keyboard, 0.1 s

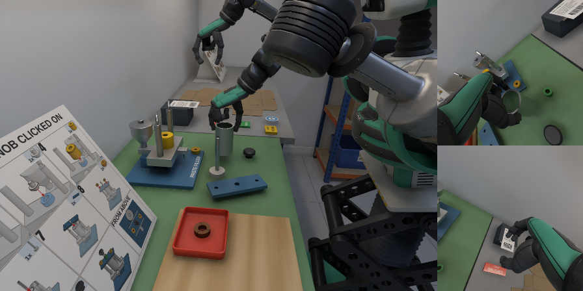R -30 152 927, 0 100 0, -96 0 27, 42, tips 15 18 124, 24 75 125, 6 76 125, -10 40 66, -22 39 59. L 23 310 726, 0 100 0, 99 1 -11, 33, tips 15 -13 124, 15 -79 125, 7 -43 64, -10 -41 57, -21 -40 52. Base. Camera 422, 1 46 89, 100 -2 0

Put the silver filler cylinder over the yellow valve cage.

R> x1 L> a8 r17 s3 x15 thumb 1 -6 -2 index 1 6 -2 ring 0 -1 0
